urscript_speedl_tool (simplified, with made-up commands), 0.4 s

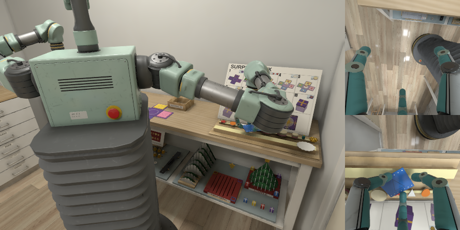R 315 459 797, -2 100 1, -52 -2 85, 51, tips 0 -34 146, 27 15 145, -30 19 146. L -564 286 1044, 0 100 0, 100 0 9, 142, tips 0 82 147, 71 -41 147, -71 -41 147. Base. Camera 1342, -2 44 90, 100 4 0

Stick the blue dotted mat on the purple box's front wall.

right: speedl(in_tool([0.051, 0.145, 0.005, 0.02, 0.01, -0.72]), a=5)
right: rq_move(190)
right: set_thumb([0.000, 0.000, 0.000])
right: set_index([0.000, 0.000, 0.000])
right: set_middle([0.000, 0.000, 0.000])
left: speedl(in_tool([0.000, 0.000, 0.000, 0.00, 0.00, 0.00]), a=5)
left: rq_move(0)
left: set_thumb([0.000, 0.000, 0.000])
left: set_index([0.000, 0.000, 0.000])
left: set_middle([0.000, 0.000, 0.000])
set_base([0.000, 0.000, 0.000])
